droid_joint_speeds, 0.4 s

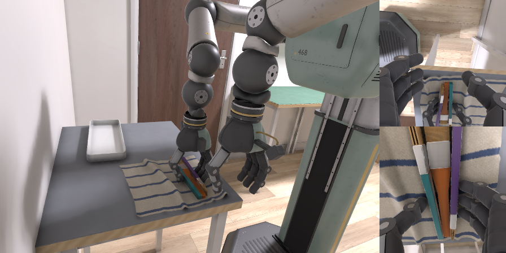R joints 93 4 -117 83 -64 7 -11, 513 13 21, -2 0 -100, -100 -3 2, 43, tips 0 -31 145, 23 31 147, 0 30 146, -23 30 147. L joints 112 32 -126 111 -61 9 -14, 490 178 102, 0 0 -100, 100 1 0, 55, tips 0 37 145, 23 -36 146, 0 -36 146, -23 -36 146. Torso joints 711. Base. Camera 754 513 380, -38 -85 -36, -92 38 9

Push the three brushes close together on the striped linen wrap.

[0.00, -0.01, -0.01, -0.06, 0.00, 0.03, -0.04, 0.80, 0.000, 0.004, -0.001, 0.000, -0.003, -0.001, 0.000, 0.000, 0.000, 0.000, -0.008, 0.000, 0.00, 0.00, 0.00, 0.00, 0.00, 0.00, 0.00, 0.56, 0.000, 0.000, 0.000, 0.000, 0.000, 0.000, 0.000, 0.000, 0.000, 0.000, 0.000, 0.000, 0.000, 0.000, 0.000, 0.000]
